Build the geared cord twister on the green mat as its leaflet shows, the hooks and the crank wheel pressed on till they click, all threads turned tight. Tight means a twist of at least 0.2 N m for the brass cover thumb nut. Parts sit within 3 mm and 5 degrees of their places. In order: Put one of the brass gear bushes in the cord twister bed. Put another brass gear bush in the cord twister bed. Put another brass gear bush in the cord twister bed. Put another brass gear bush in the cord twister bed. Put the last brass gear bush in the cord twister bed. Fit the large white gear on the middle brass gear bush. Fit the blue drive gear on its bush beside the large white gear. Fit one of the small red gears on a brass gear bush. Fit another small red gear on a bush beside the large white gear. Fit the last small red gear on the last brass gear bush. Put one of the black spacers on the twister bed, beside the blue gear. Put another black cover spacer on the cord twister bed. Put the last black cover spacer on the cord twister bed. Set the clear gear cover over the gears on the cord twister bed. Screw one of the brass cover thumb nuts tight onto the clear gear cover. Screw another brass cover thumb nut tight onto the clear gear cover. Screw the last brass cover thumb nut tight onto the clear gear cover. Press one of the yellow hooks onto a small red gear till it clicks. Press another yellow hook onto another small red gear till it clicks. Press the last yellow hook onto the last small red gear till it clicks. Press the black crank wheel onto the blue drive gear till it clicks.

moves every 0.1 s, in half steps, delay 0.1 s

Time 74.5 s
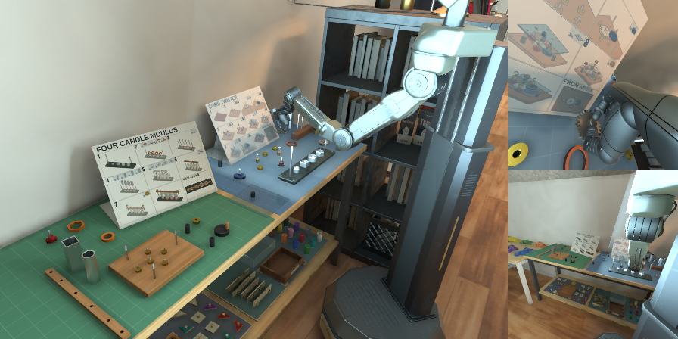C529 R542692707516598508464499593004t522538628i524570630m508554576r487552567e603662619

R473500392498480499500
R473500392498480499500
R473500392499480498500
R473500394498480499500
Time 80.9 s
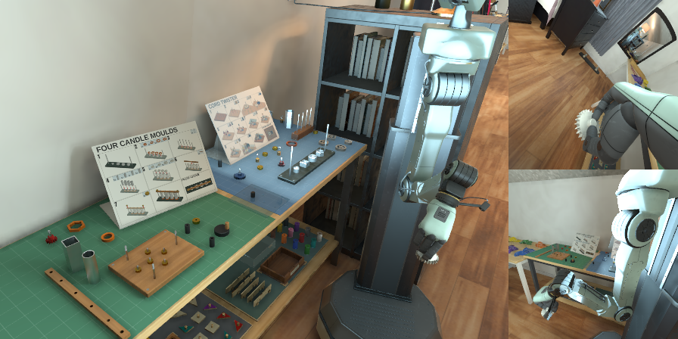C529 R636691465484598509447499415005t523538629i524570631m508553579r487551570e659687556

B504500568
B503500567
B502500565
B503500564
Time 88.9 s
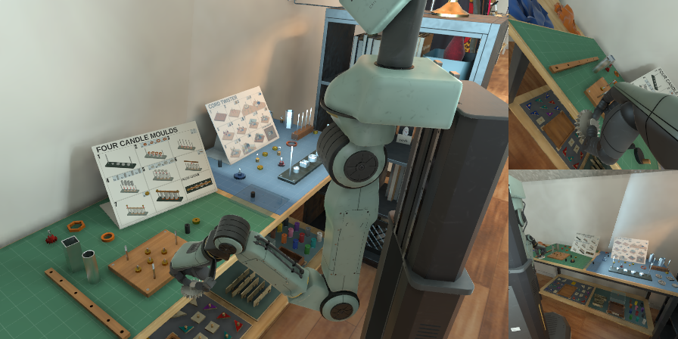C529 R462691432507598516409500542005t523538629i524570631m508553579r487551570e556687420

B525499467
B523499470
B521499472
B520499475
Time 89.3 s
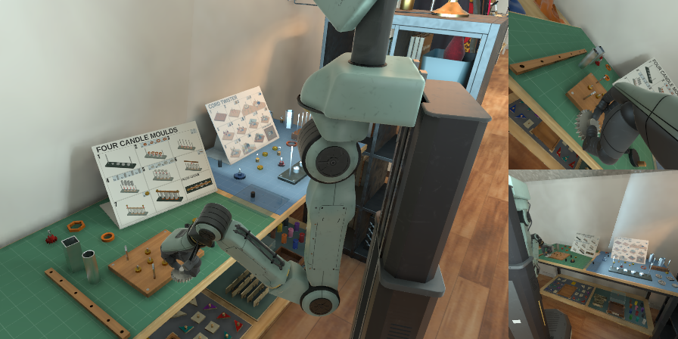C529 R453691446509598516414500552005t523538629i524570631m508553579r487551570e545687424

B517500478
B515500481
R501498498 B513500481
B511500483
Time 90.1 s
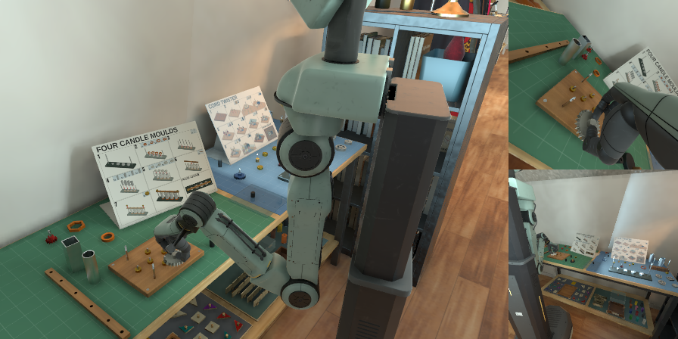C529 R446691460510598515420499561005t522538628i524570631m508553579r487551570e534687429

B501500497
hold
hold
hold
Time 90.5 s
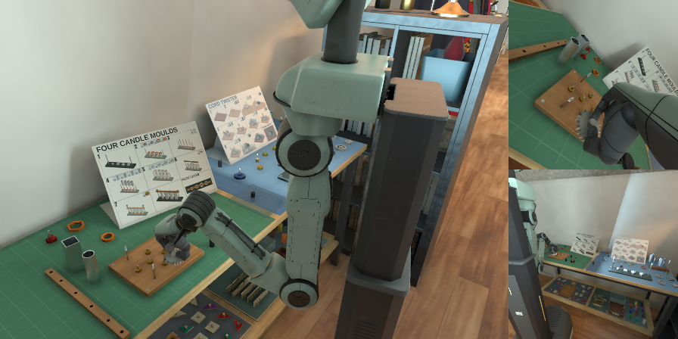C529 R446691461511598515421499561005t522538628i524570631m508553579r487551570e533687429

R482498505 B500500500
R463496512
R442496520
R428496525
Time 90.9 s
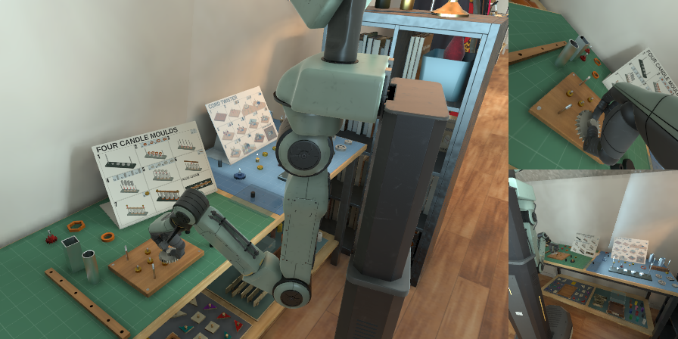C529 R440690463511598515421500561005t522538628i524570631m508553579r487551570e528687430

R431502522500498500500t501504499
R442510519t501505499i501495498m500500499
R465520513t501506498i501495497m500500498r500501499
R484524504i501494497r500501498
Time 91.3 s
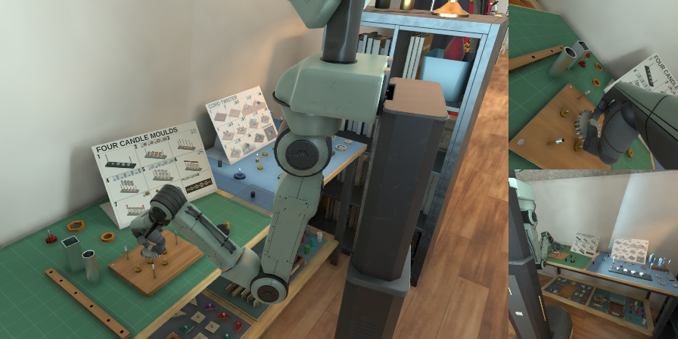C529 R426692467511598514420500560004t522538629i525570631m508553578r487551569e514687432

R496516499499500502500t501507497i501493496
R500506500i501494497m500501499
Rt500504499i500496499
Ri500497499m500500501r500500501
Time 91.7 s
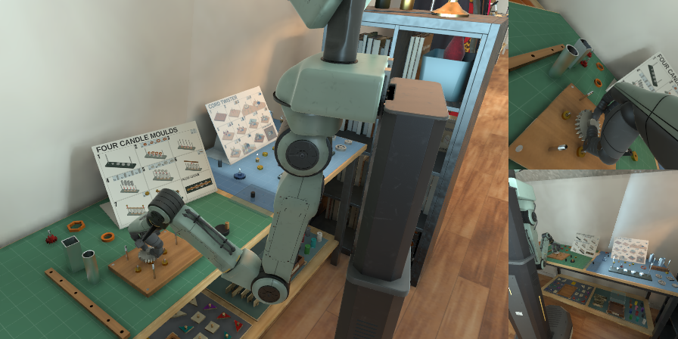C529 R425695468511598514420500560004t522538629i525570630m508554576r487552568e515687432

Rr500499501
R500502500498500499500t501504498m500499502r500499502
R499506502497500497500
R499508502497500497500
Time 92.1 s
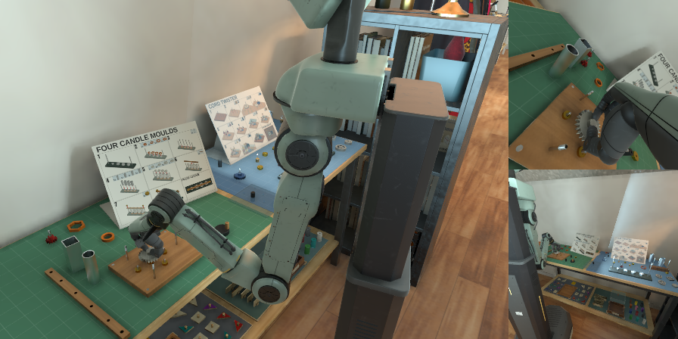C529 R425695468511598513420501560005t522538629i524570631m508553578r487551569e515687432

R500508500
R500508500
R500506500
R500506500
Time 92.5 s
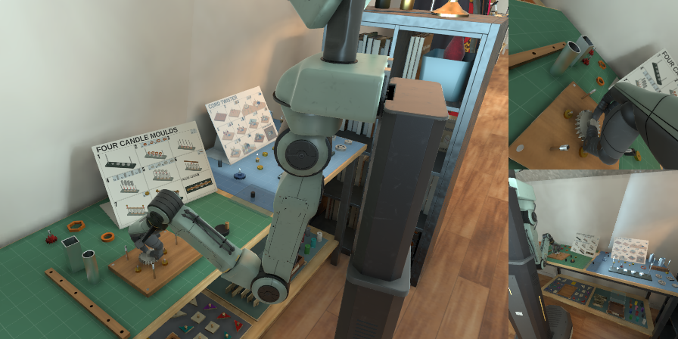C529 R425697468512599512420503560004t522538629i524570631m508553578r487551570e515687432

R500506500
R500506500
R500506500
R500508500
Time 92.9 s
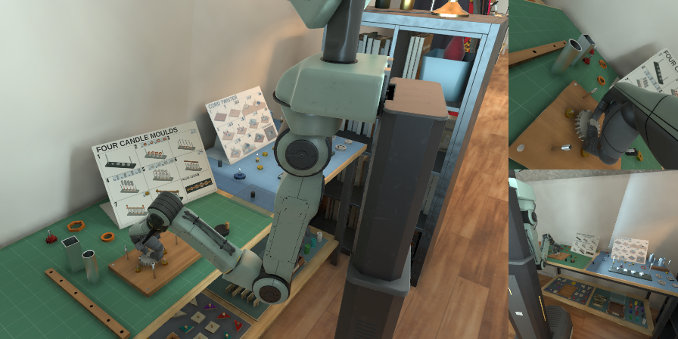C529 R425699468512599512420503560004t522538629i524570631m508553578r487551570e516687432

R500508500
hold
hold
Rt500503499
Rt500501500i500499500
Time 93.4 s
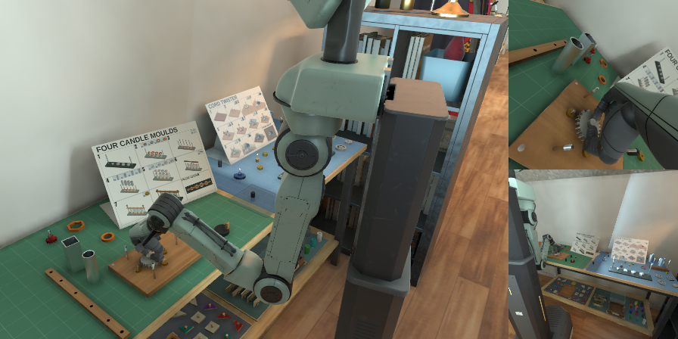C529 R425700468512599512420502560006t522537629i524571631m508553578r487551570e517687432

Rt500499500i500501500
hold
Rt500499500i500501500
Rt500499500i500501500
Rt500497500i499503500
Rt500494500i499509500m500499503r500499503
Rt500496500i499510499m500499507r500499506
Rt500499500i499508499m500500507r500499506
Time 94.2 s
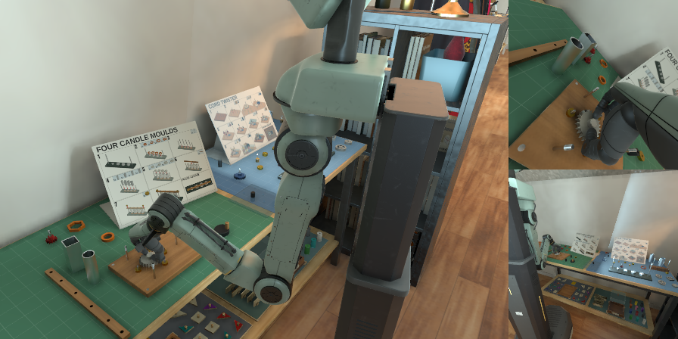C529 R425700468512599512420502560014t522532629i523577631m508552580r487550572e517687432

R500498500t500502500i500502500m500500506r500499506
R502480501i500498500m500500504
R504460507t500502500m500500503
R518450530i500498500r500500501
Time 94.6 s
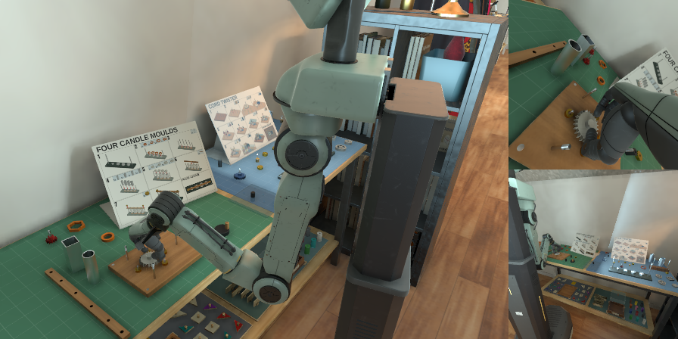C529 R425697468512599512420502560014t522533629i523581630m508552588r487549579e516687432

R536452554498502499500
R550466573498502501500
R555482583498502501500
R556494585498504501500
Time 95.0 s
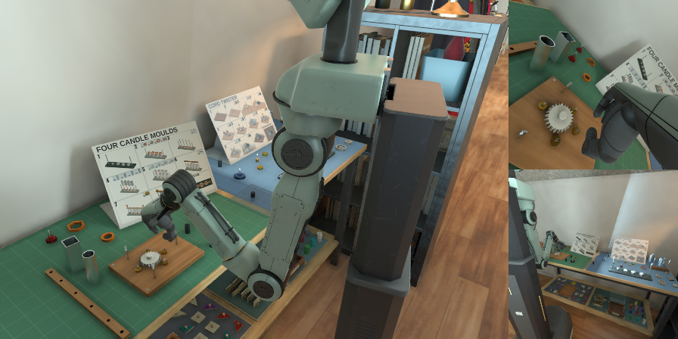C529 R434688481511599511421502561013t522534629i523579630m508552589r487549579e514686435

R556500587499504502500
R556502587499502502500
R556500585499502502500
R554500587499504502500
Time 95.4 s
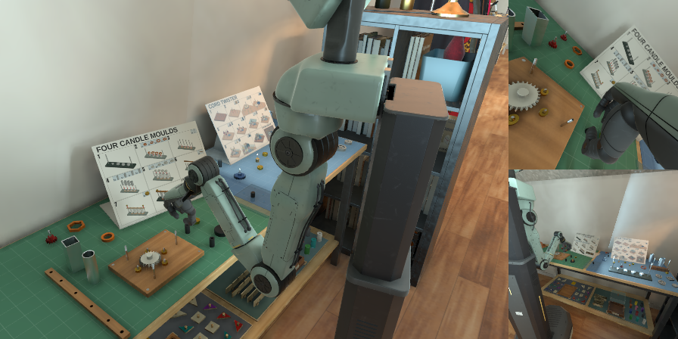C529 R446688500509599508422502562013t522534629i523579630m508552589r487549579e516687438

R551500588499504502500
R551500590
R549502589499502502500
R546500591499504502500
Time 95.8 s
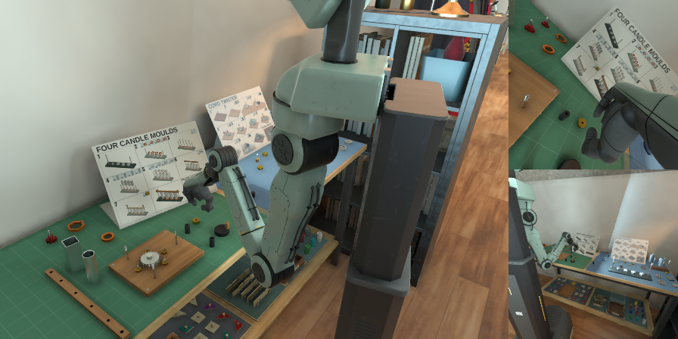C529 R458688520508599507423502564013t522534629i523579630m508552589r487549579e516686445

R546500593499504502500
R543502594499504502500
R541502593499504502500
R537502594499502502500
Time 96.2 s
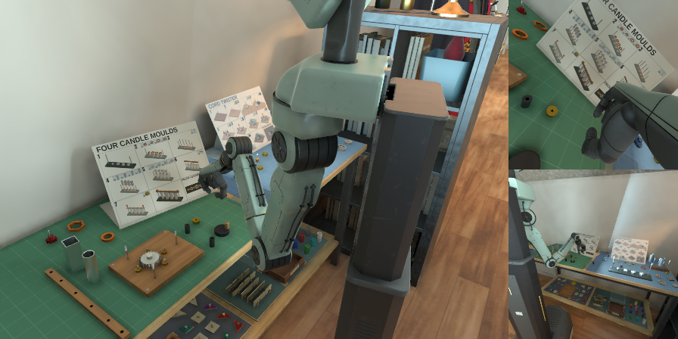C529 R468688541506600505425501566013t522534629i523579630m508552589r487549579e516683457

R535502596499502502500
R535502596499504502500
R532502597
R528502598501502502500
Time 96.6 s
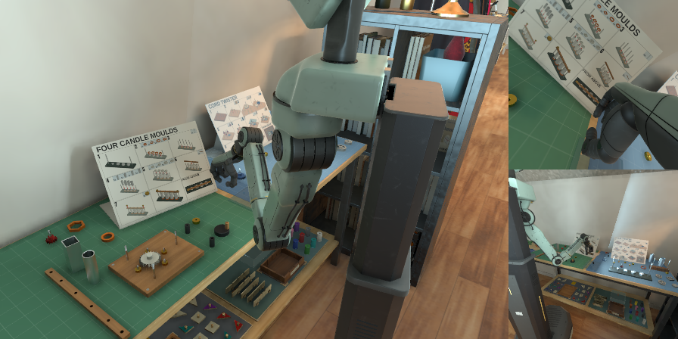C529 R476689563504600503426501567013t522534629i523579630m508552589r487549579e516678472

R526502597499504502500
R528504598499504502500
R525502599501502502500
R525502599501502502500
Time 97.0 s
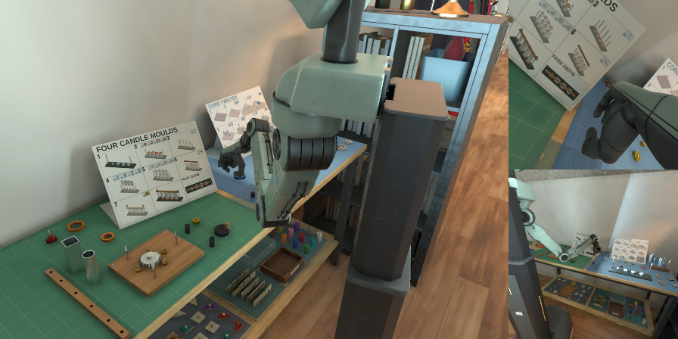C529 R482690585502600501427501568013t522534629i523579630m508552589r487549579e518669488

R526504597501504502500
R522510590501504502500
R519516578501502502500
R512524551
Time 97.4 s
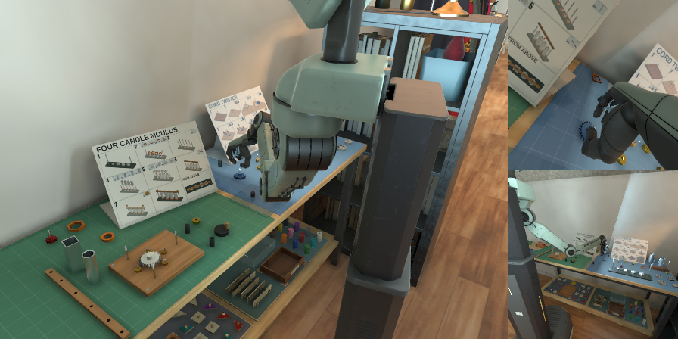C529 R488692605500600499428501570013t522534629i523579630m508552589r487549579e520656503

R505528526
R498520508
R496508499
hold
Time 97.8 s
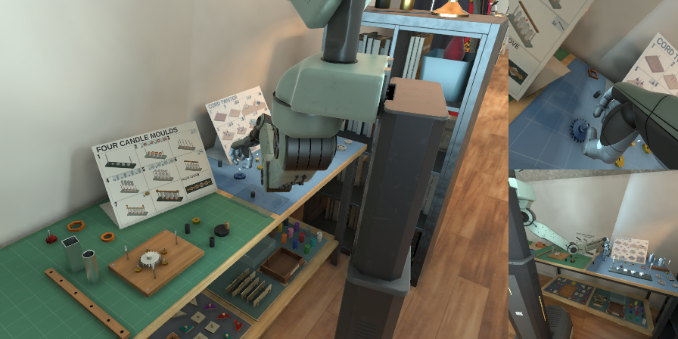C529 R489696611500600500428500570013t522534629i523579630m508552589r487549579e521650509

hold
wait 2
R498500499
hold
hold
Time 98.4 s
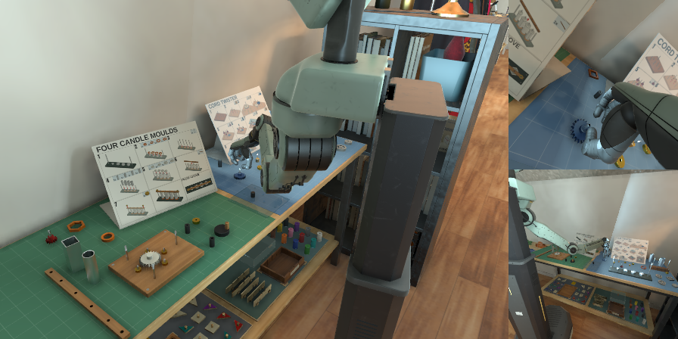C529 R489696611500600500428500570013t522534629i523579630m508552589r487549579e521651508

R498514501500502500500
R498530501
R498534499
R500530500
R501524498
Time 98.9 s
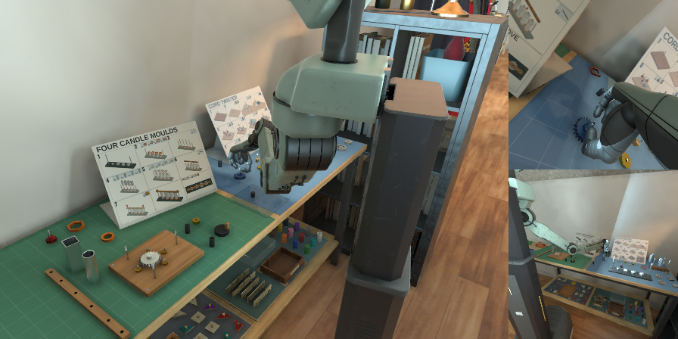C529 R489702611500600500429500570013t522534629i523579630m508552589r487549579e521651508

R501518498
R500514500
R500510500
hold
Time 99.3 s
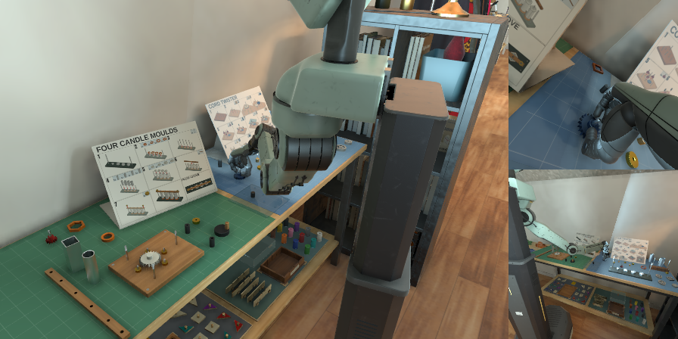C529 R489706611500600500429500570013t522534629i523579630m508552589r487549579e521652507

hold
hold
Rt500502500i500497500
Rt500503500i501495500
Rt500503500
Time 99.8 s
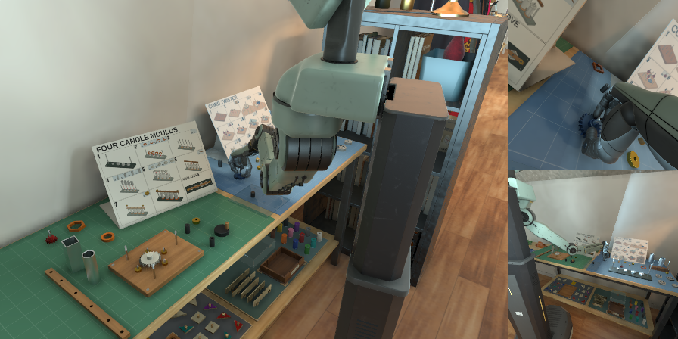C529 R489707611500600500429500570011t522535629i523578630m508552589r487549579e521652507

Rt500503500i501495500
Ri500495501
Rt500502500
Rt500499499i500499499
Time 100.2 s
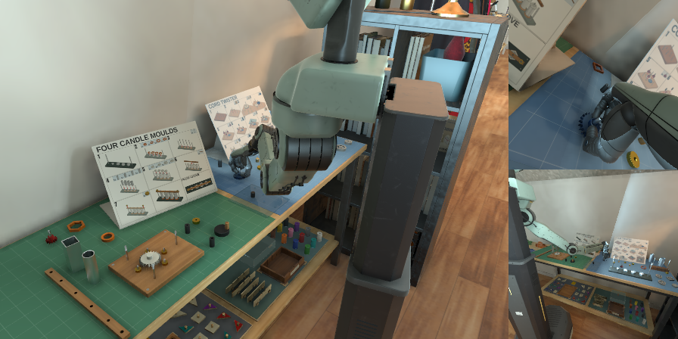C529 R489707611500600500429500570005t522538629i524572631m508552589r487549579e521652507

Rt500502498i500497497m500500499r500500499
Rt501505497i501495497m500500496r500500496
Rt501506497i501495497
Rt501507498i501494498m500500496r500500496
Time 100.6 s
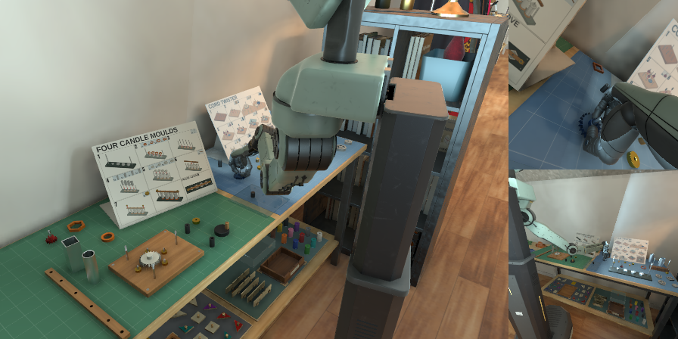C529 R489707611500600500429500570004t522538628i524571630m508552586r487549577e521652507

R500498500m500500496r500500497
R500494500i501493498m500500496r500500497
R500486500m500500496r500501497
R497474495m500500496r500501497
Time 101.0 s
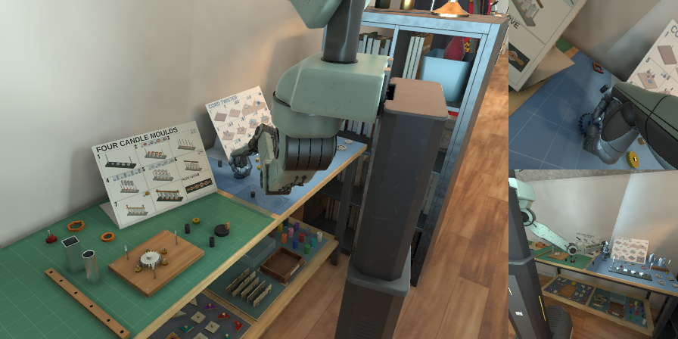C529 R489706611500600500429500570003t523539628i524570630m508553581r487549573e521652507

R495460488
R486458469499496502500m500501497r500501497
R474466440498490501500
R465476419498486499500
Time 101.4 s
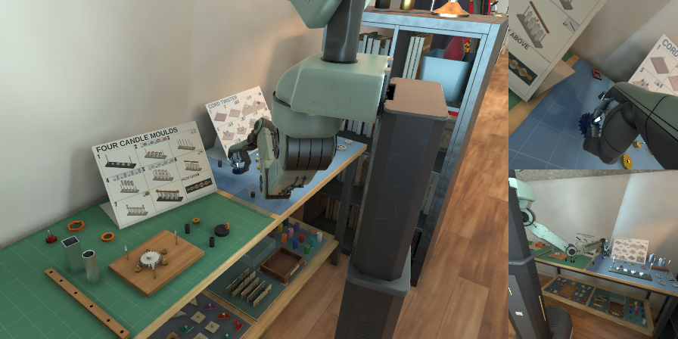C529 R486698606499600501428499569004t522539628i524570631m508553577r487550569e520654505

R460482409498484499500m500501499r500501499
R459488407498484499500
R459488405498484499500
R459488405498484501500
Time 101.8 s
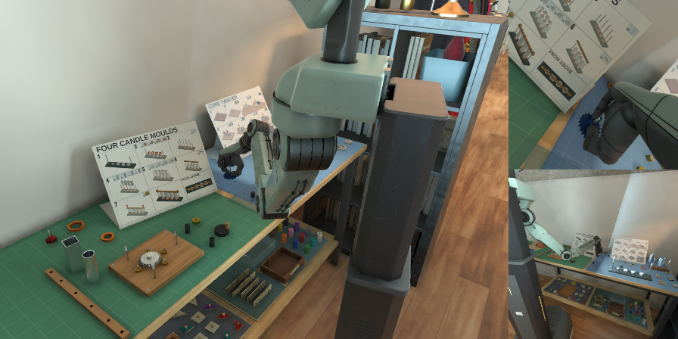C529 R478694586500600501420499560004t522539628i524570631m508554576r487551568e518665493

R459488407498484501500
R457486406496484499500
R459486407496486499500
R459488405498484501500
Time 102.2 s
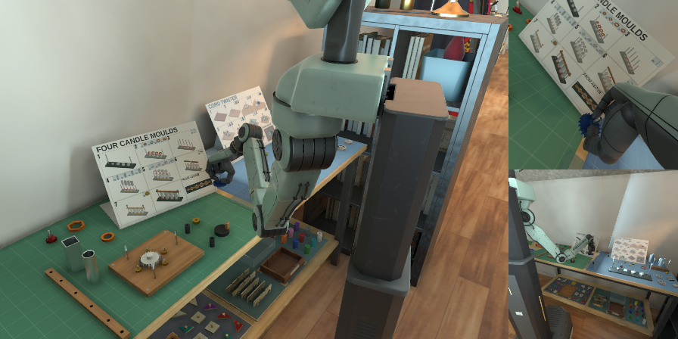C529 R469690565500600501414499551004t522539628i524570631m508554576r487552567e515673481

R459488405498484501500
R459486407498484499500
R459486407498484499500
R457488404496484499500
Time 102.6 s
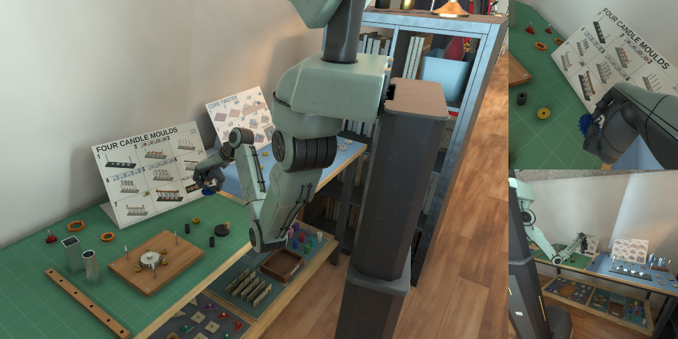C529 R460687544500600502409499540004t522539628i524570631m508554576r487552567e514678470

R457488404496484501500
R459486407498484501500
R459486407498486499500
R459488405498484499500
